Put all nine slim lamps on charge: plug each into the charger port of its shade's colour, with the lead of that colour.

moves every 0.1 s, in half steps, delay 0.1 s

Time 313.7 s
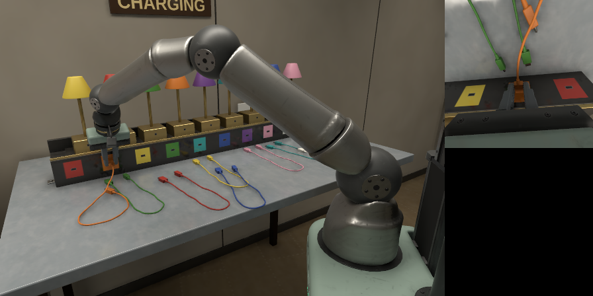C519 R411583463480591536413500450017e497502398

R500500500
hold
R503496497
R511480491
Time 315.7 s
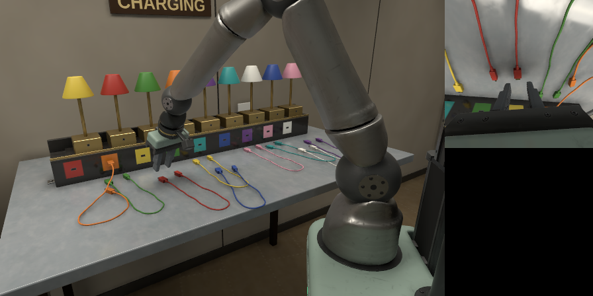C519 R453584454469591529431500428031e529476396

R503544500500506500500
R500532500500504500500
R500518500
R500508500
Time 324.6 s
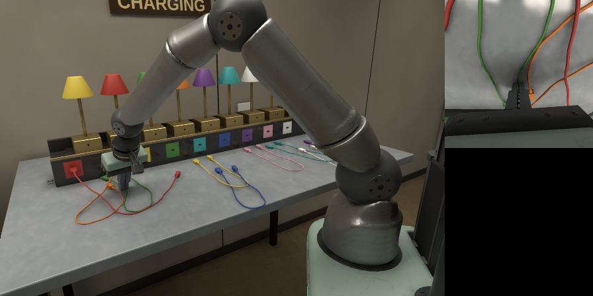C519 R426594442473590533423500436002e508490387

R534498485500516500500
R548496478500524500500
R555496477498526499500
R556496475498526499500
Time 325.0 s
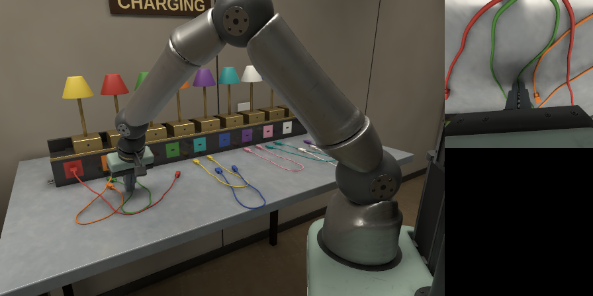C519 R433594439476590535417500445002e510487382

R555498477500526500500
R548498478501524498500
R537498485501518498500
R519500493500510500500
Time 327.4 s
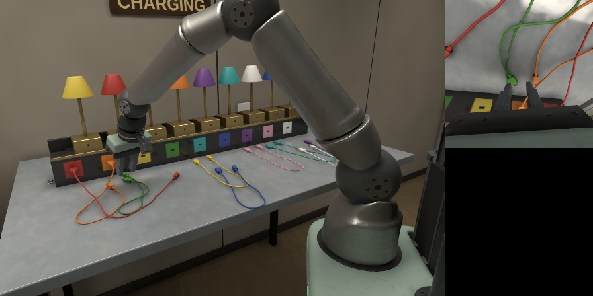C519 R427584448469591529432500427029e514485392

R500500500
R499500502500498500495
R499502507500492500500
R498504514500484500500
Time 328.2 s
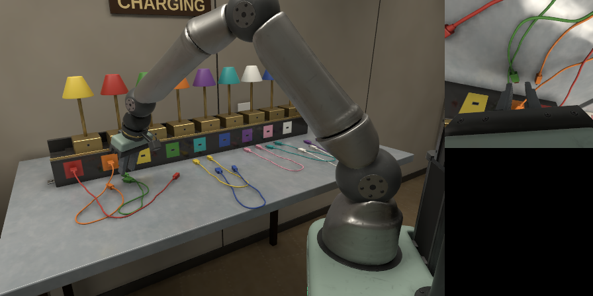C519 R427585452464591522448500415024e515485400

R498520511499484502500
R499534507
R500534503500500500500
R500528500
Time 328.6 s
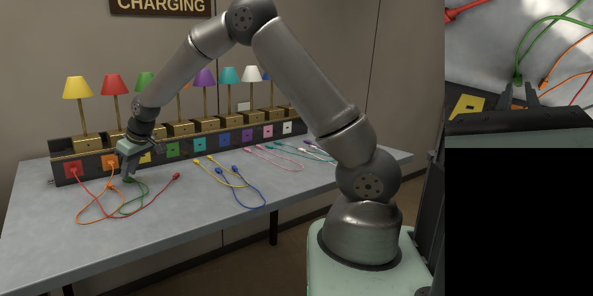C519 R426591454462591518457500410024e515488407

R500516500
R500506500
hold
R500500500500500500476
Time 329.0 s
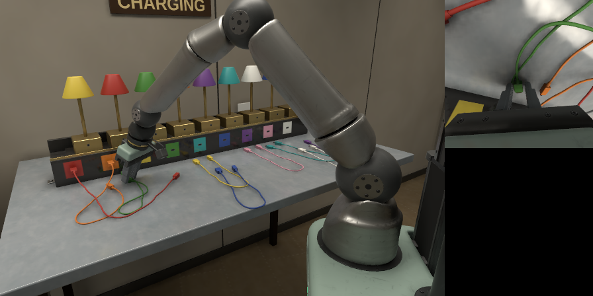C519 R426593454462591518457500410024e514489408

hold
hold
hold
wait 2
R501490498
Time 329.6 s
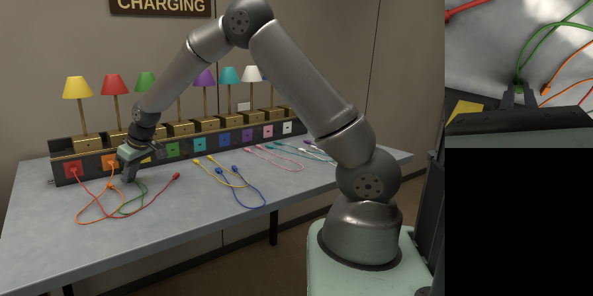C519 R426593454462591518457500410017e514489408

R505478497
R519466490
R532460491500502500500
R543468514500514500500
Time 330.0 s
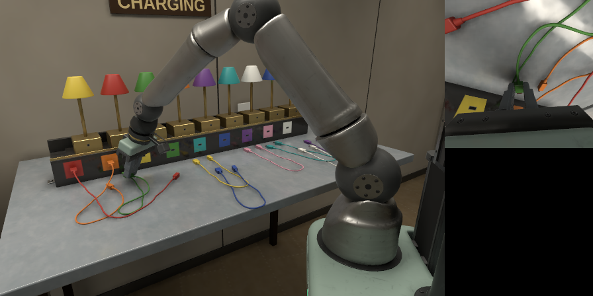C519 R430586453462591518456500410017e519484405

R552482541500526500500
R557492553500532500500
R559494557500534500500
R559494557500534500500
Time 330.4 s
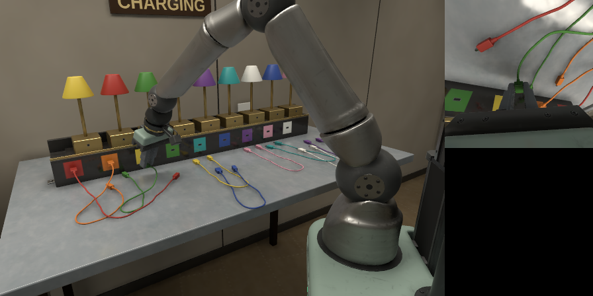C519 R443583463467591526437500422017e523481403

R561494558501534498500
R561494558501534498500
R559496554498534499500
R547496544498528499500
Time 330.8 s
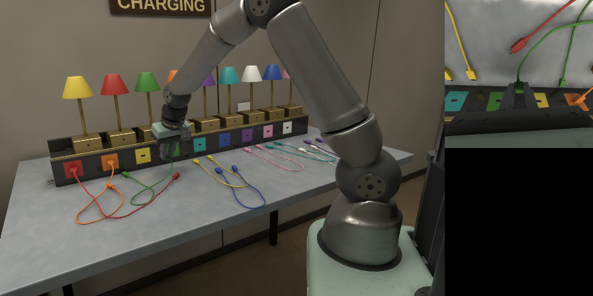C519 R454582475474591533421500439017e524480402

R529498531500522500500
R513502527
R502506528
R498506517500500500500
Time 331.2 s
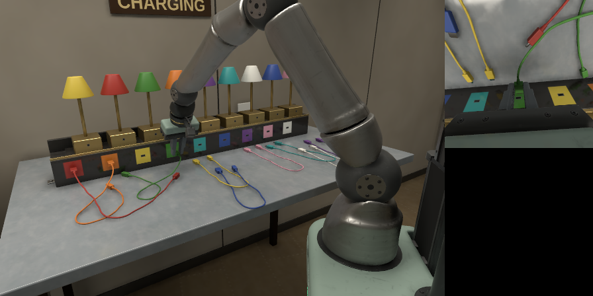C519 R460582482479591536414500450017e524481403

R499500504
hold
hold
R495500509
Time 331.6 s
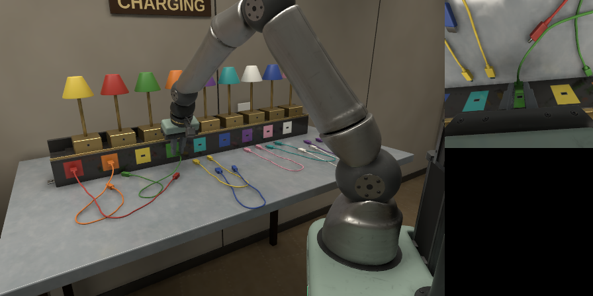C519 R460583483479591536414500450017e523481405

R491500519
R490500520
R491500516
R491500513
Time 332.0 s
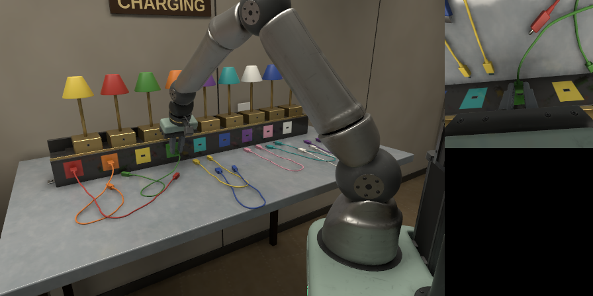C519 R458582487479591536414500450017e522483407

R491500516
R488502519
R486502522
R486502522
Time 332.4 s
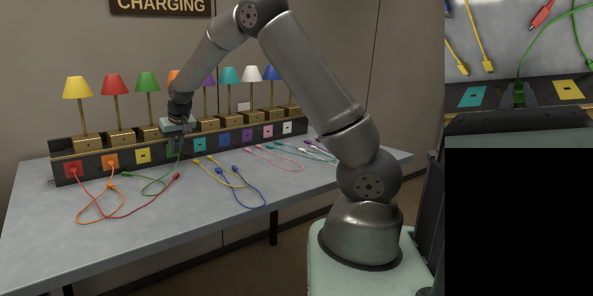C519 R457582489480592535414500450017e520485409

hold
hold
R495502509
R499502502505500504514
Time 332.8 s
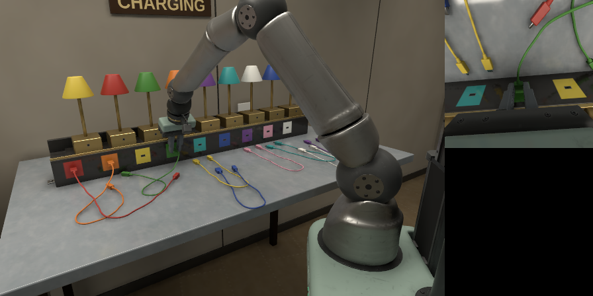C519 R457582489480592535414500450017e520485409

hold
hold
hold
hold
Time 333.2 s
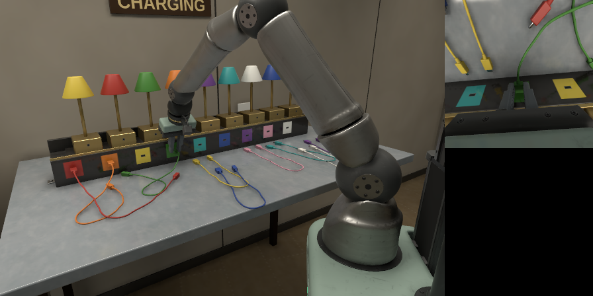C519 R457583489479591536414500450017e521484408

hold
R500496497
R501478487
R499464480500498500493
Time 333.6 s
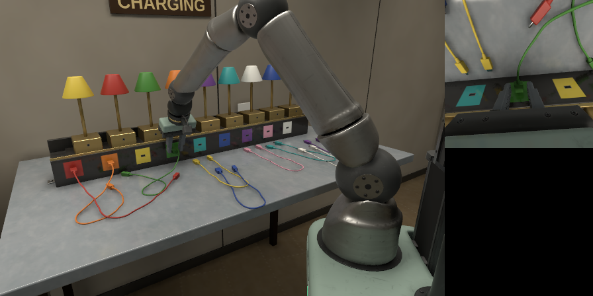C519 R457581488478591536414499450031e522483407

R484474478503488503500
R467490479508478507500
R454500476509472511500
R450500472508470512500
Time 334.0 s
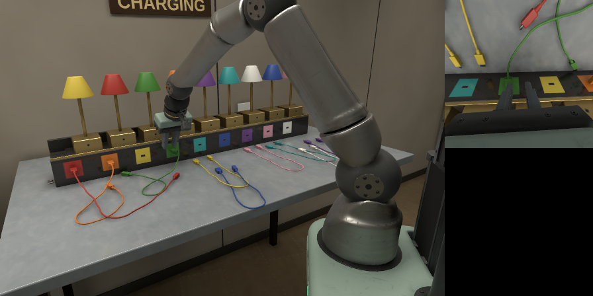C519 R450577483469588536422498437024e525481406

R447500472508470512500
R446500471509468511500
R446502471509468511500
R448502471508470512500
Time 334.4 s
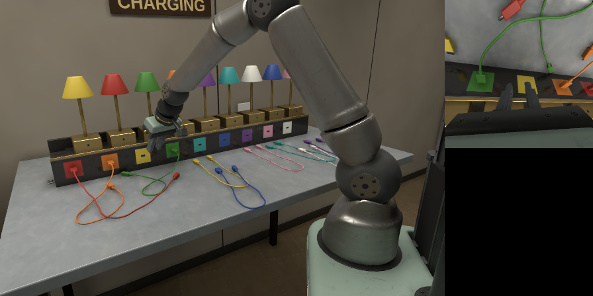C519 R440577477455583533437497422024e526481409

R448500471508470512500
R447500469509468511500
R447500469508468509500
R451500471506472511500
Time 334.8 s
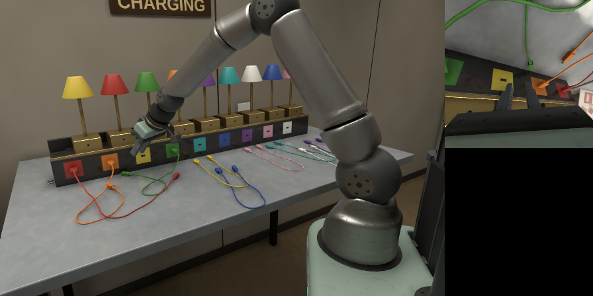C519 R428578470441577526457499410024e528483416

R463498478505478510500
R475498486505484507500
R485500492
hold
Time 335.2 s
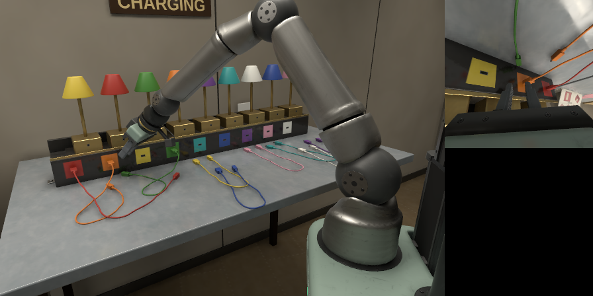C519 R421577466434572520471500404024e530486424

hold
hold
R503526500500498500500
R503550500500494500500
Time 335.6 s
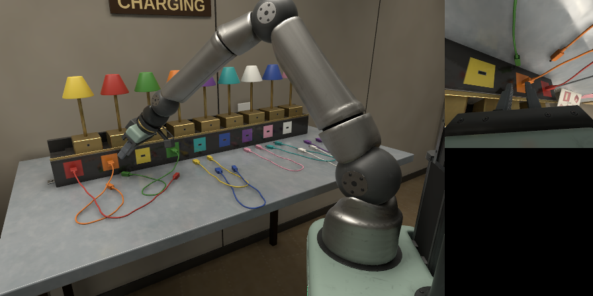C519 R421579466433572519472500404024e529487426

R502554501
R500544500500498500500
R498538499
R500532500
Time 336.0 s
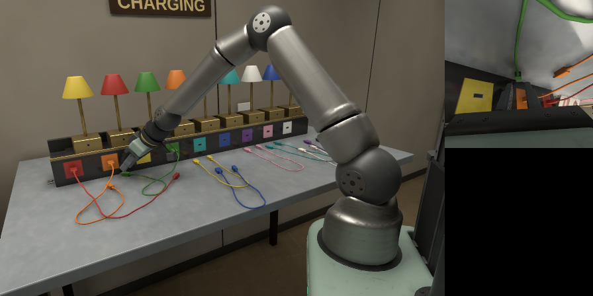C519 R421589466433572518474500403024e528491431

R501518498
hold
hold
R500500500500500500476
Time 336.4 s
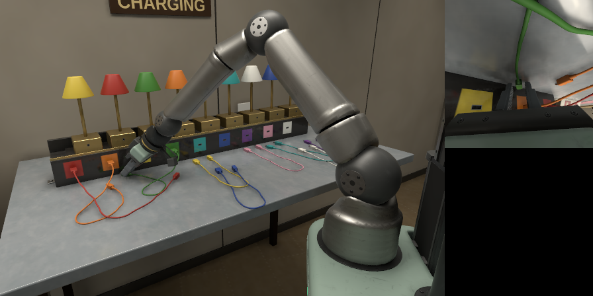C519 R421592466433572518474500403024e527493433

hold
hold
hold
R500498500
R503490500
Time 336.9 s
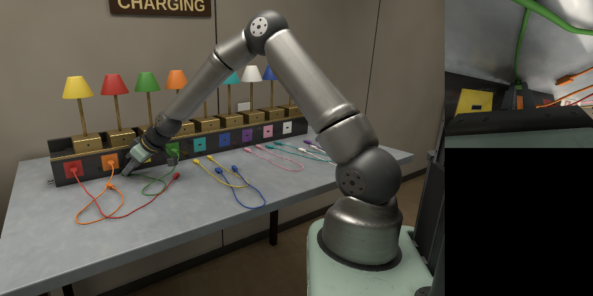C519 R421592466433572518474500403012e527493433

R510480498
R529468491
R545462489500502500500
R543464500500512500500
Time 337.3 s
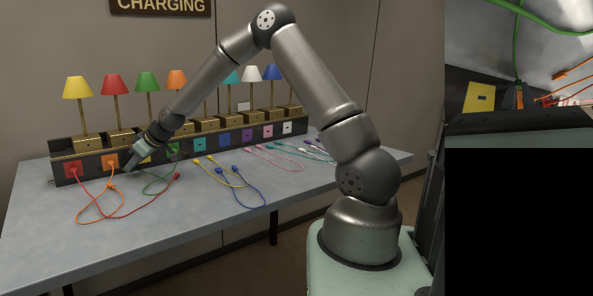C519 R425587465433572518474500403012e530489431

R533468511500522500500
R529470515498530499500
R531470519498536499500
R530472521500538500500
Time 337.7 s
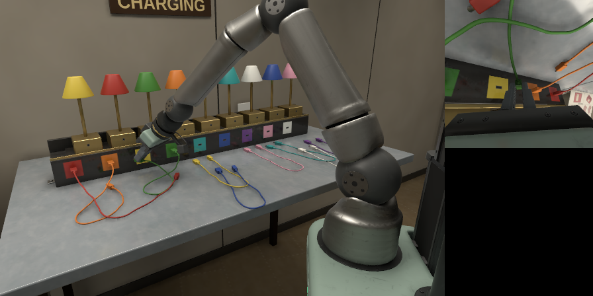C519 R434579467439572531454500411012e532480415

R530472521502536501500
R531474519501536498500
R533474521501536498500
R531472519501536498500e467506413
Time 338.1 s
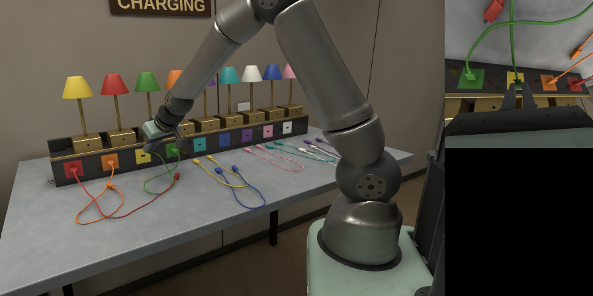C519 R441573472449572547432500427012e526478395

R533472521500536500500
R525478517500536500500
R516486512501532498500
R508492515501520498500
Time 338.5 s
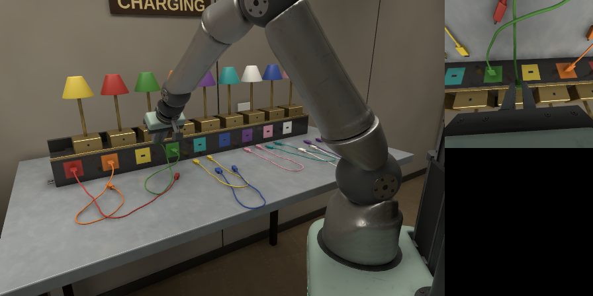C519 R446569475461572557417499445012e520480383

R503494524
R503498521
R499500507
hold
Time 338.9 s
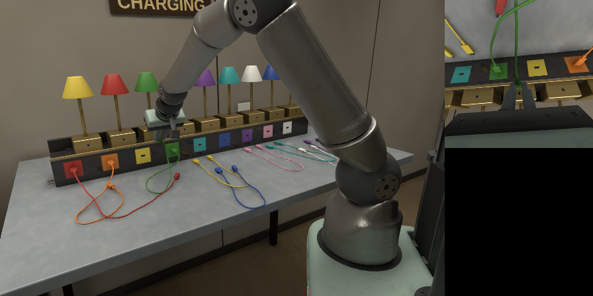C519 R447567479465572560413500450012e516483380

hold
R498494509
R494490516
R493492517
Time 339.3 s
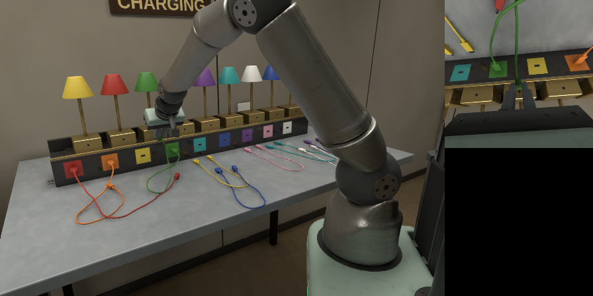C519 R446566481465572560413500450012e516483381

R491496516
R491498516
R492500515
R490502518
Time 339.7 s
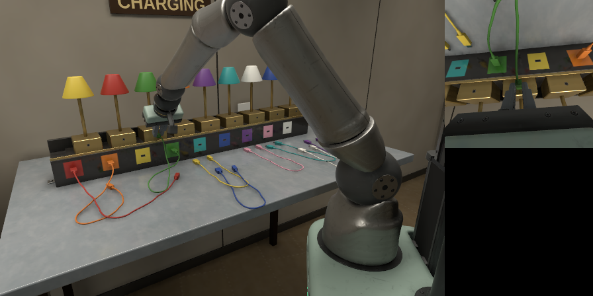C519 R445566483465573559413500450012e515484384

R490502518
R491502513
hold
hold
R496502507
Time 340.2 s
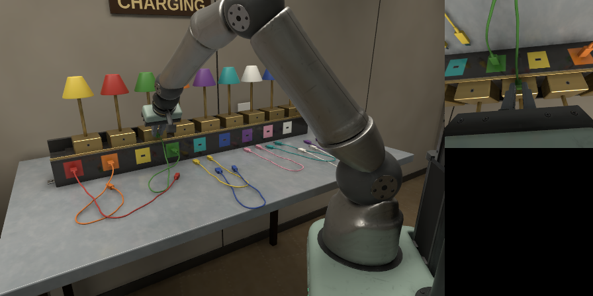C519 R444566484466573559413500450012e514485385

R499502502504500501514
hold
R500500500
hold
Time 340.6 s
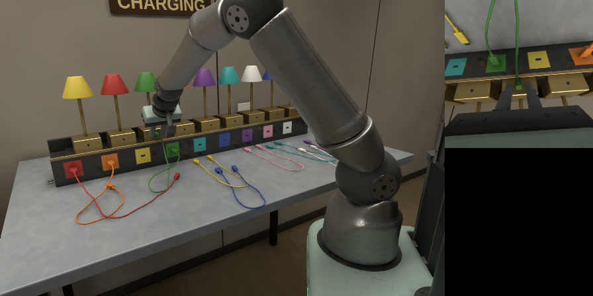C519 R444566485466572560413500450026e514485384

R503498497
R510486485
R519474472497504500497
R529482464494516498500
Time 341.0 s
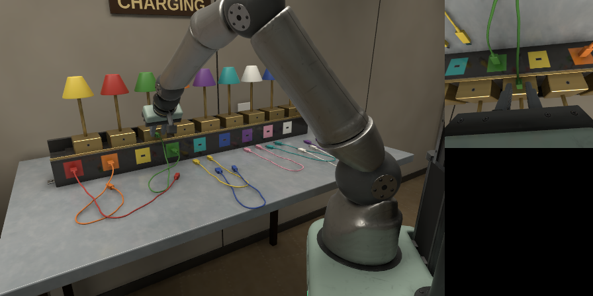C519 R445565483466572560413500450026e515484383

R535496467491526495500
R534504471488532495500
R531508477487534497500
R528512474487532497500
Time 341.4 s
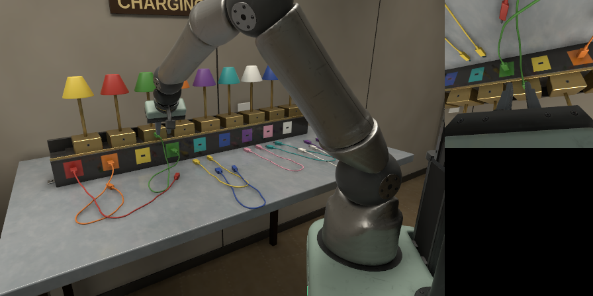C519 R453563475480577560405499469023e513486370

R534512471487532497500
R534514471487532497500
R531516471487532497500e480524474
R532520470486532498500
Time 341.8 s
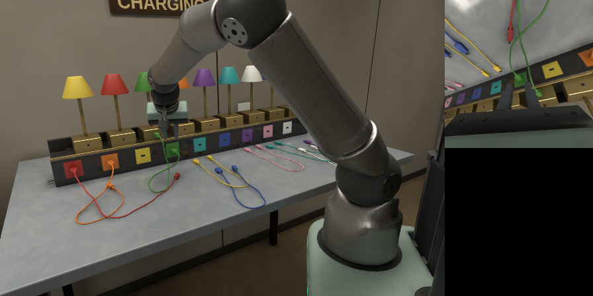C519 R459565470494583556401499490023e511489365

R532524467486532501500
R535526469486532501500
R529526470489530501500
R523520477492524501500
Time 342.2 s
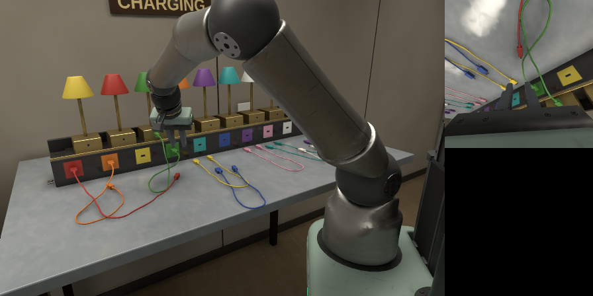C519 R467571462508589545402499518023e508493361

R516514485492516501500
R508508494494508500500
hold
hold
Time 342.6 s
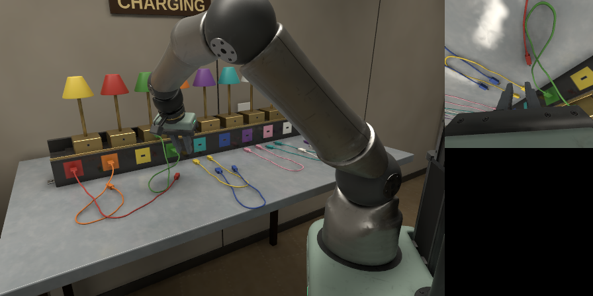C519 R470573459512591540404500528023e507494361

hold
R497500497500490500500
R494502495500480500500
R495504496500474500500
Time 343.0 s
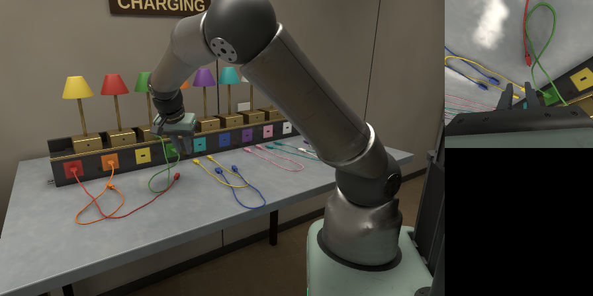C519 R470574459511591541403500525023e508493361

R494510498500474500500
R496530499500484500500
R498550499
R500560500
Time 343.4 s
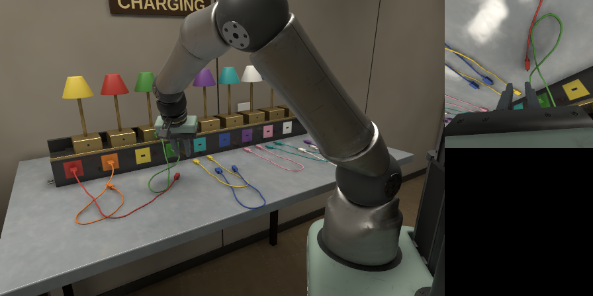C519 R469578458504591542400500508023e510491363

R498558499
R492544501
R483526501
R476512503
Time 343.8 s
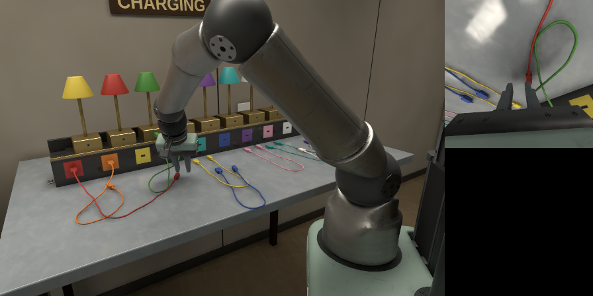C519 R468589458504591542400500508023e506494364

R472506502
R480510501
R493516502
R498512499
